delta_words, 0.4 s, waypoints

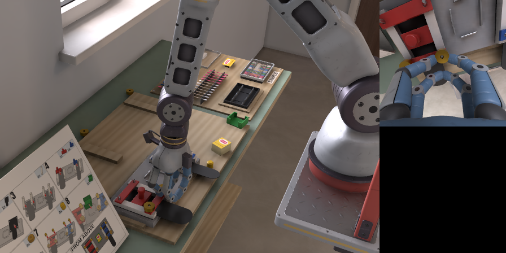R 6 833 948, 0 100 0, 65 0 76, 16, tips 18 -16 145, 18 15 145, -18 4 145, -18 -5 145. Camera 899, 4 56 83, 100 -6 0

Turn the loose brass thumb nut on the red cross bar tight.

R away 1 ccw 2 close 16t500511496i500484494m500485492r500515492
